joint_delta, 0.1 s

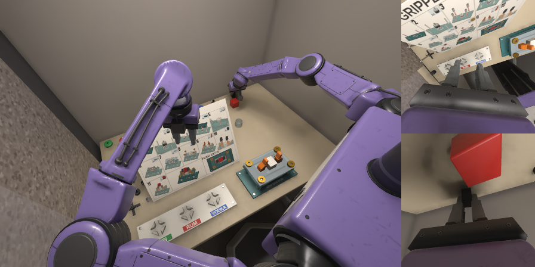R joints 91 32 43 45 89 42 -140, 716 -441 30, 44 -25 -86, 49 87 0, 20. L joints 97 39 104 106 -29 -135 -109, 451 119 313, 0 0 -100, -76 -66 0, 37. Torso joints 829. Base. Camera 147 298 747, 51 -40 -77, -68 -73 -7

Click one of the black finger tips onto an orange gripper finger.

R534508485539488532531480 L500501500501500500500500 B500500500
